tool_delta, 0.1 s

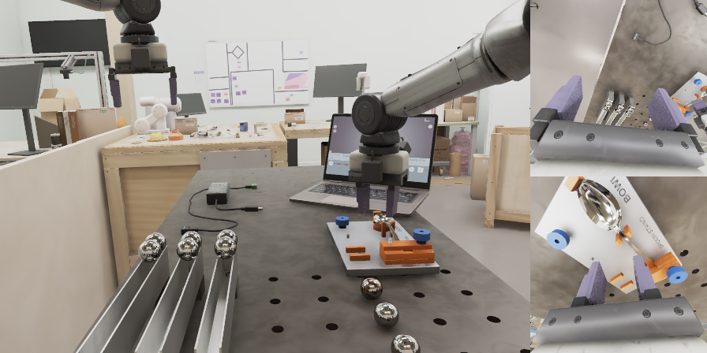R 200 229 725, 0 100 0, 85 0 -53, 41. L -233 20 808, 0 100 0, 97 0 24, 94. Base. Camera 1262, -1 22 98, 100 4 0

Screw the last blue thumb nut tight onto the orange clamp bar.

R514470500500500448502 L500500500 B500500500
